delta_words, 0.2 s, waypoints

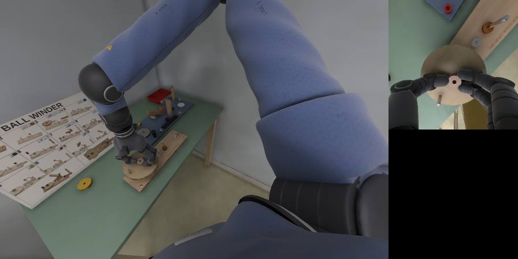R -233 494 298, -1 100 -2, 100 1 4, 16, tips 0 -20 158, 15 17 160, -15 21 160. Base. Camera 576, 0 70 71, 100 0 0

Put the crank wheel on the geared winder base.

R left 2 down 4 near 1 tipaway 1 tipright 1 close 15t500511495i500492496m500486492 B500500500
